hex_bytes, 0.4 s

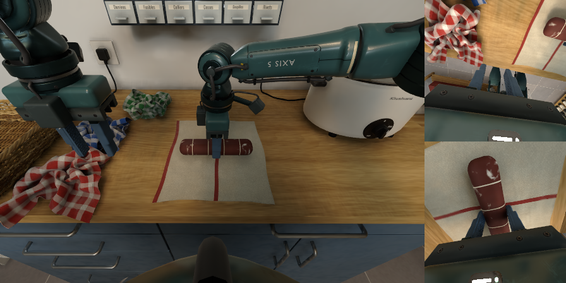R 10 324 341, 0 100 0, 0 0 -100, 46. L -202 218 225, 0 100 0, 100 0 0, 40. Base. Head 0 42. Camera 1259, 0 67 74, 100 0 0

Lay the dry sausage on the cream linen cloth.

8037FF8918008008009C2800800800800800800A21800800800800800
